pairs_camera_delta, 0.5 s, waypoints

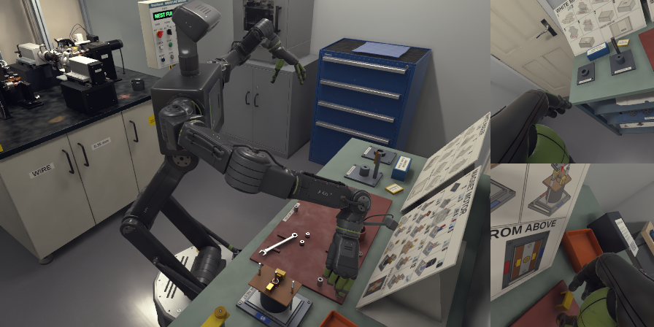R 240 314 890, -16 82 55, -18 52 -83, 20, tips 15 23 125, 15 71 125, 6 44 74, -10 40 66, -21 39 59. L 172 -337 1413, 1 85 53, -99 -7 13, 96, tips 15 12 123, 21 -106 124, 4 -106 125, -13 -107 122, -28 -104 102. Base. Camera 775, -1 -85 -53

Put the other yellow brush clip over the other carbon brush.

R: position x=+0 y=+3 z=+2 grip=-3 thumb thumb_x=+0 thumb_y=+4 thumb_z=+0 index index_x=+0 index_y=-5 index_z=+0 middle middle_x=+0 middle_y=+0 middle_z=-1 ring ring_x=+0 ring_y=+0 ring_z=+0 little little_x=+0 little_y=+0 little_z=+0 | L: position x=+0 y=+0 z=+0 rotation rx=+0.0 ry=+0.0 rz=-0.1 thumb thumb_x=+0 thumb_y=+0 thumb_z=+0 | base forward=+0 left=+0 turn_left=+0.0
